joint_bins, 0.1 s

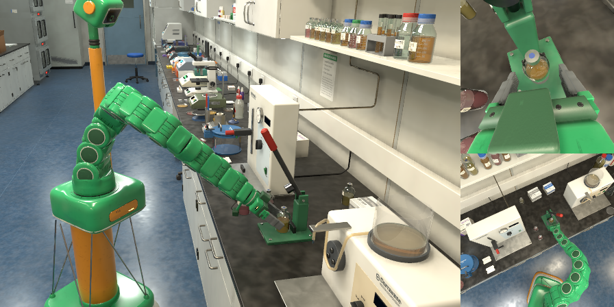R joints -30 13 31 26 1 -4 -64, 781 222 61, 65 42 -63, 55 -84 0, 86. Camera 1360 -994 810, -51 79 -35, 84 55 2

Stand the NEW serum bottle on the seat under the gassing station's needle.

122 129 129 126 127 129 129 232
